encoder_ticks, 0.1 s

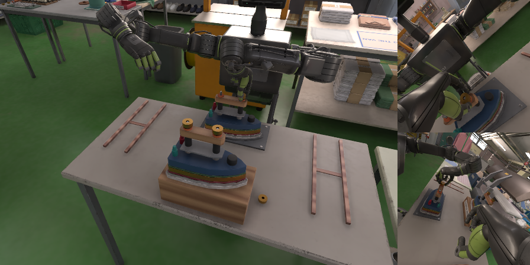R joints 120 66 -91 81 138 -89 -42, 438 -302 252, -3 20 -98, 33 93 18, 20, tips 16 22 106, 17 71 107, 6 44 74, -10 41 66, -22 39 59. L joints 109 10 -87 76 143 -115 -106, 360 19 179, 0 1 -100, 99 -11 0, 19, tips 17 -29 124, 25 -63 126, 7 -65 125, -10 -42 57, -22 -41 51. Torso joints 236. Base. Camera 1165 142 667, -72 -26 -64, -34 94 0
3410,2794,1012,2971,3617,1041,1566,20,16,22,106,17,71,107,6,44,74,-10,41,66,-22,39,59,3291,2158,1054,2918,3674,741,836,19,17,-29,124,25,-63,126,7,-65,125,-10,-42,57,-22,-41,51,236,0,0,2048

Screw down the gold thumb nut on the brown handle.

3410,2793,1012,2971,3617,1041,1567,21,16,22,106,16,71,107,6,44,73,-10,41,66,-21,39,59,3308,2225,1026,2965,3714,873,1004,25,17,-26,124,25,-67,126,7,-69,125,-11,-42,56,-21,-41,51,235,0,0,2048
